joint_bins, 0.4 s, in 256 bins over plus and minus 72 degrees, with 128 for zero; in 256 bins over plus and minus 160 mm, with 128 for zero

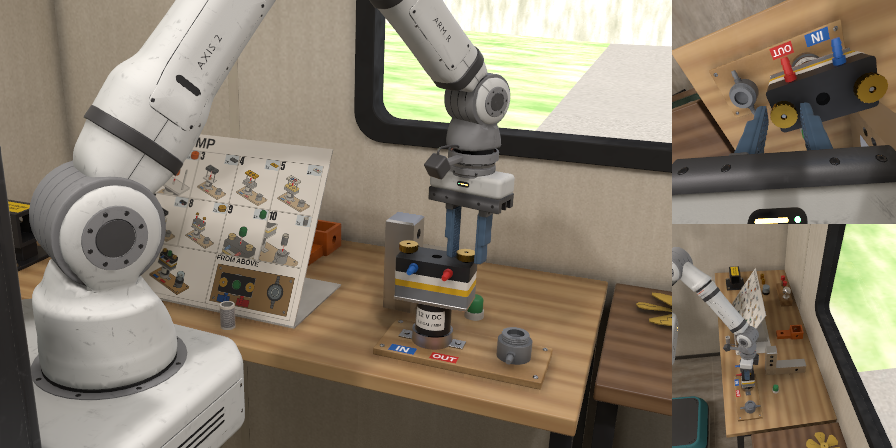R joints 31 31 104 0 44 -18, 511 -271 166, 0 0 -100, 21 98 0, 34. Torso joints 597. Base. Camera -508 -542 566, 85 40 -33, 43 -90 1

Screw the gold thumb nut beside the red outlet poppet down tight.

128 128 128 128 128 104 35 128 128 128 128
